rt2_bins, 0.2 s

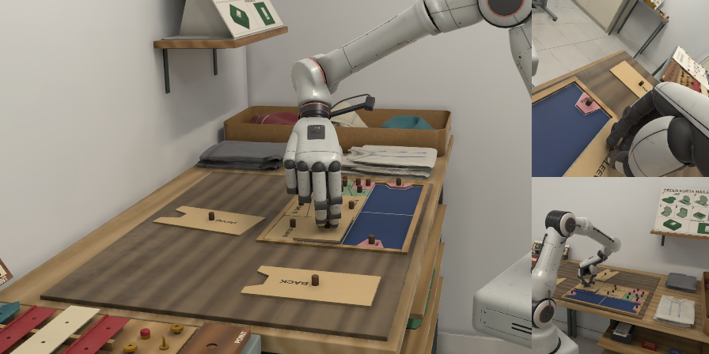R 477 216 45, -3 2 -100, -60 80 3, 2, tips 21 54 176, 34 77 178, 9 76 178, -14 58 87, -31 57 78. Base. Camera -323 1276 503, 65 -71 -27, -75 -66 -3

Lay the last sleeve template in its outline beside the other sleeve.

0 128 128 125 128 128 128 255 128 128 128 128 128 128 128 128 128 128 128 128 128 128 128 128 128 128
